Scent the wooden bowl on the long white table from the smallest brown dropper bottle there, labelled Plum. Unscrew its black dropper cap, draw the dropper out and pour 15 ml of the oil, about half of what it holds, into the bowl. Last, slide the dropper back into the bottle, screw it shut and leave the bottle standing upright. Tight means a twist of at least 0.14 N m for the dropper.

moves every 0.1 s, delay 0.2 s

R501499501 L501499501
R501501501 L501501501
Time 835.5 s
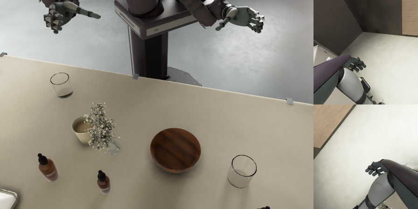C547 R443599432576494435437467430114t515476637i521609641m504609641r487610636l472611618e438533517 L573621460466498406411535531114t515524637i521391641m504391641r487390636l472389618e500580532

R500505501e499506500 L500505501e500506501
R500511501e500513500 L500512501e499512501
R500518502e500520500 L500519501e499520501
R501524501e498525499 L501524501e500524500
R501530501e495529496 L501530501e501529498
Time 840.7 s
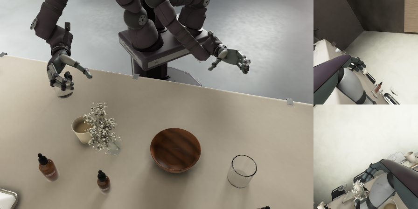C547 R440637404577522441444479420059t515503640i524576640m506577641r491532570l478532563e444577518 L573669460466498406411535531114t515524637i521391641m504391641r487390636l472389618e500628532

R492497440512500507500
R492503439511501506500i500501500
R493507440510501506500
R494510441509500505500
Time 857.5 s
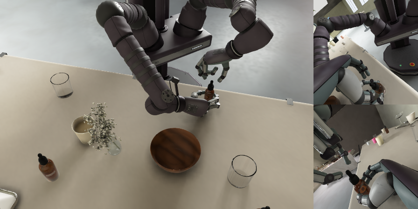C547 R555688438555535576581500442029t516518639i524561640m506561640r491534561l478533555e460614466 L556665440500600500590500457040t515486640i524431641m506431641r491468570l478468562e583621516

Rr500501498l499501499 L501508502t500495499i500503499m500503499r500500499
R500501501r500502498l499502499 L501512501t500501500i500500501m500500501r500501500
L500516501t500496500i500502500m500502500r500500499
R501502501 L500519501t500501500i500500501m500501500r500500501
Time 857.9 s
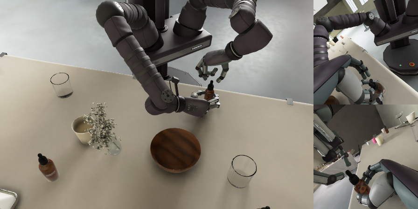C547 R555688438555536576581500442028t516518639i524561640m507561640r491535558l477534553e460614466 L556667440500600500590500457031t515480639i524435640m506434640r491468570l478468562e584621516

R501502501499501500500 L500519501t500501500m500501500
L501517501t500499500i500503500m500502500
L501512501t500496500i500506499m500504500
R500502501500500500500 L500508502i500506499m500505500
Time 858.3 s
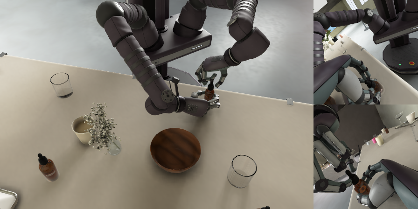C547 R555688438555536575581499441028t516518639i524561640m507561640r491537557l477536552e460614465 L556673440500600500590500457031t515481639i524435641m506435640r491468571l478468562e586623516

L500504502t500496500i500505500m500504500
Li500504500m500505500
L500500501t500502500i500504500m500505500
Li500505500m500505500
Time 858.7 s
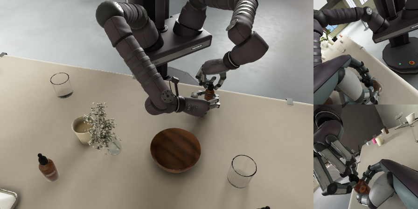C547 R555688438555536575581499441028t516518639i525561640m507561640r491537557l477536552e460614465 L556676440500600500590500457021t515477639i524442640m506440640r491468571l478468562e588624516

Lt500498500i500501500m500501500
Lt501482496i498507497m500507496r500500497l500500498
Lt502468490i497513493m500513492r500500496l500500497
Lt503464486i496517491m499517490l500500497
Lt502472491i497513494m499514493r500499496l500499497
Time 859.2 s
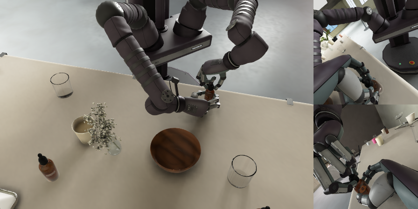C547 R555688438555535575581499441028t516518639i525561640m507561640r491537557l477536552e460614465 L556676440500600500590500457018t515478639i524445641m506444641r491468571l478468562e588624516

Lt501476493i498511495m499512494l500499497
Lt501475492m500513494r500499497l500499497
Rt500538487m499481492 Lt501476492m500512494r500499497l500499497
Lr500499497l500499497
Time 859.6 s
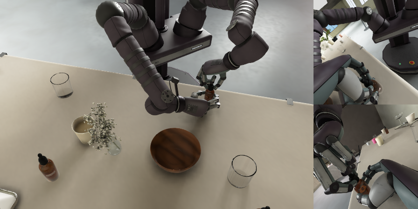C547 R555688438555535575581499441028t516518639i525561640m507561640r491537557l477536552e460614465 L556676440500600500590500457014t516475639i523446640m506444640r491467565l478468558e588624516

Lr500499497l500499497
L500499501500494500500r500499497e507501502
L500499499500486500500r500499497l499499499
L500499499500477500500
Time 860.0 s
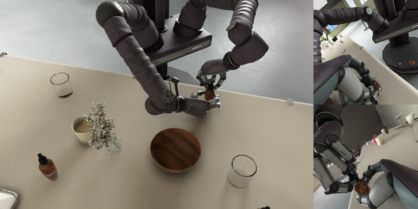C547 R555688438555535575581499441028t516518639i525561640m507561640r491537557l477536552e460614465 L556676440500600500590500457015t516475639i524446640m506444640r491466561l478466554e588624516

L500499499499470500500
L500499500499466500500t503475492r500499500l500499499
L501499501499464500500t505471490i497512495m499516492
L501499501500464501500t507468488i496513494m499518491
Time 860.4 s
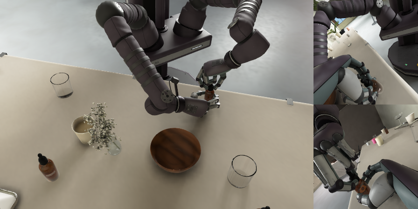C547 R555688438555535575581499441028t516518639i525561640m507562641r491537557l477536552e460614466 L555676440500600501596500473014t514474639i524447639m506443640r491465558l477465552e594621520

L501499501500464501500t510466487i496514494m499520490
L501499500499465501500t513466487i497513494
Rt499537488i496480492m498479490 L501499500499468500500
L502499501499476500500t515466487
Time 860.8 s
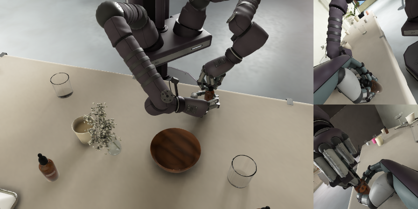C547 R555688438555535576581499441028t516519639i525562640m507562641r491537557l477536552e460614465 L555676440500600501598500520013t507473638i523449639m505442640r491464558l477464552e601611530

L501499501
Lt507466487i496516493m502518491
Lt502471489i496515493m502514492r500499499
Lt500477492i497513494m501511494
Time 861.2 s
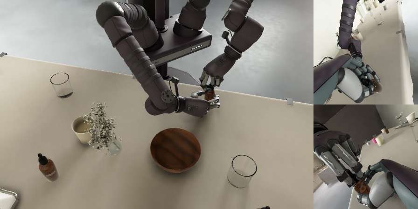C547 R555688438555535576581499442028t516519639i524562640m507562641r491537557l477536552e460614465 L556676440500600500587500548013t518473639i524446640m503445640r491464558l477464552e601603537

R500502501 L500499502500499500500t499477493i497513494
L500499501500494500500t500489498i498506498m500505498
L500499501500487500500t501500500i500499500m501500500r500501501
L500499501500473500500
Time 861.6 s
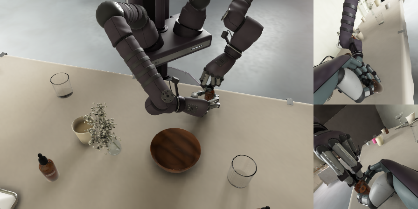C547 R555688438555535576581499441028t516518639i524562640m507562641r491537557l477536552e460614465 L556676440500600500587500549014t518474639i525446640m505445640r491463557l477464552e601603537

L500500501500459499500
L500500502500452499500t497498500i499501500m501500500r500504512l501504511
L500499502500453500500t497494499i498503499m500502499r500504511l501504510
L501499501499456500500t499488498i498505499m500505498r500501505l500501504
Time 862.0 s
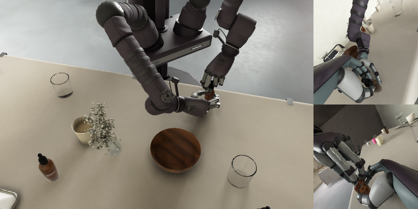C547 R555688438555535576581499441028t515519639i524562640m507562641r491537557l477536552e460614466 L556676439500600501565499576017t518476639i525444640m506443640r491464559l477465552e596595542

L502499501499458500500t502485497i499506498m500508497r500499496l500499497e438475513
L501499501499458500500t503486497i499506498r500499496e436481510
L501499501500458500500t503488497i499505498m500507497r500499497l500499497
L501499501500455499500t502491498i499504498m499506498r500499497l500499497
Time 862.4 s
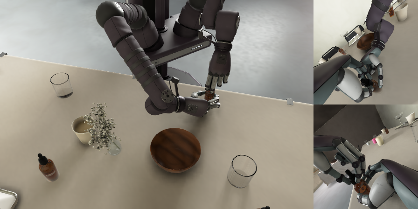C547 R555688438555535576581499441028t515519639i524562640m507562641r491537557l477536552e460614465 L556676440500600501518499598016t515474639i524445640m506443640r491467565l478467558e576583548

L501499501500448499500t502492498m499505498r500499497l500499497
L501498501500441498500m500505498r500499497l500499497
L501498501500437498500i499504499r500499497
L501498501500436498500m500506498r500499497l499499498
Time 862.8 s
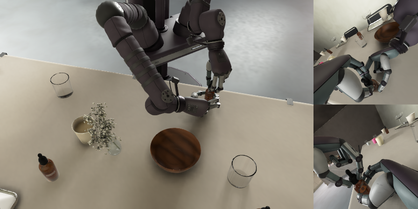C547 R555688438555535576581499441028t515519639i524562640m507562641r491537557l477536552e460614465 L556676440498600501464499593016t517474639i524444640m506443640r491465561l478466554e552580549

L500498501500436498500
L500499502500440499500
L499499502500448499500
L499499502501461499500t500495499i499502499m500503499
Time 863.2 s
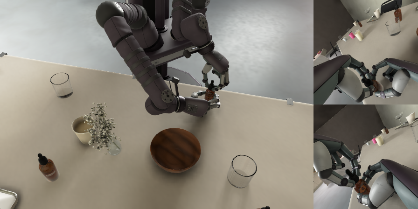C547 R556688438555535576581499441028t516519639i524562640m507562641r491537557l477536552e460614465 L556676439499600500414499551016t518475639i524445641m506444640r491464558l477465552e531589543

L499499502501478499500t500499500i500501500m500501500
L499499502501491500500t500502500i500498500m500498500
Lt500504500i500496500m500496500
Lt500508500i500491499m500492499r500501502l500501502
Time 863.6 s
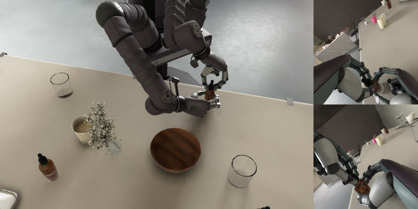C547 R555688438555535576581499441028t515518639i524562640m507562641r491537557l477536552e460614465 L556676439500600500400500501018t517476640i524444641m506443641r491464558l477465552e526599533

Lt499505500i499491499r500502506l501502505
Lt498502500i499495500r500502506l501503507
Lr500501507l501502507
Li500501500r500501506l500501505
